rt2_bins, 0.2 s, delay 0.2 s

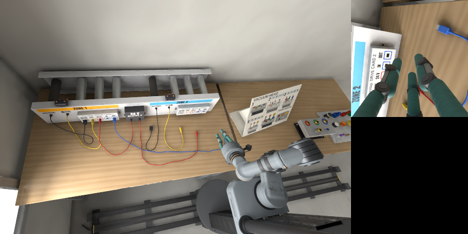R 415 194 122, 80 -10 -59, -40 -82 -41, 28. Base. Camera 119 667 1004, 43 -21 -88, -15 -98 16

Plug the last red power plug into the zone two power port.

0 123 164 118 128 128 128 199 128 128 128
